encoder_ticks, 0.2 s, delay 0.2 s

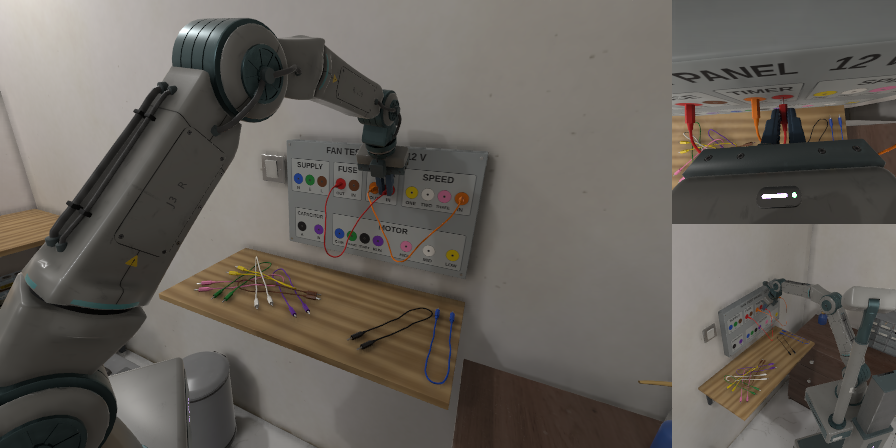R joints -18 32 12 70 -1 49 -11, 671 324 307, 39 32 -86, 62 -78 -1, 10. Torso joints 555. Base. Camera 212 -313 487, 42 84 -34, 90 -44 2
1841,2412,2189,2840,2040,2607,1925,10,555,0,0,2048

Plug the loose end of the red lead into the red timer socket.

1825,2458,2184,2765,2031,2636,1933,0,555,0,0,2048
